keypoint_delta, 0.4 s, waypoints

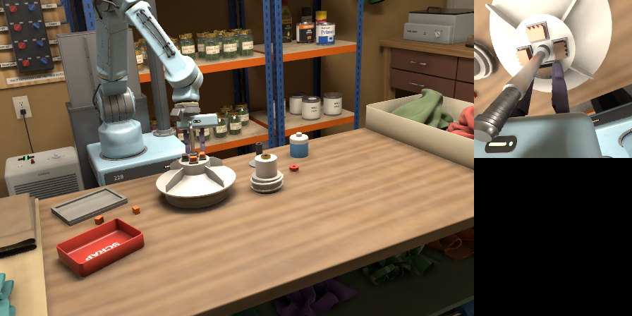R -149 401 1105, 2 94 -34, -100 0 -6, 27. Base. Camera 521, -2 37 93, 100 6 0

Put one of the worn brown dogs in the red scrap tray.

R500499500480501499516500502 B500501500
